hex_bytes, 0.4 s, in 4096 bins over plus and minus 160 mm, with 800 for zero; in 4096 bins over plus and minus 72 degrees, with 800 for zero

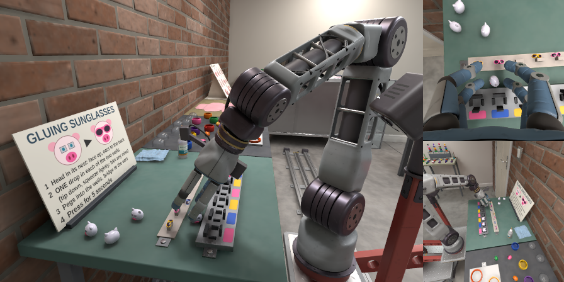R -42 282 446, -49 86 11, 22 0 98, 38, tips 18 -27 147, 18 27 146, -18 27 147, -18 -27 147. Camera 332, 0 32 95, 100 -1 0

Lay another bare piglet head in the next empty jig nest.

7CE7FE852800800800B30800800800800800800800800800800800800
